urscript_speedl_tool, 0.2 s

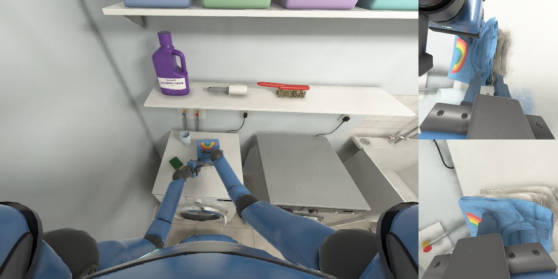R 43 827 580, 0 71 71, 0 71 -71, 0. L -60 821 467, 43 58 69, -1 77 -64, 28. Base. Camera 912, 0 77 63, 100 0 0

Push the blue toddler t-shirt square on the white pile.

speedl(in_tool([0.000, 0.000, 0.000, 0.00, 0.00, 0.00]), a=5) # right
rq_move(255) # right
speedl(in_tool([0.002, 0.002, -0.005, -0.02, -0.01, -0.02]), a=5) # left
rq_move(178) # left
set_base([0.000, 0.000, 0.00])
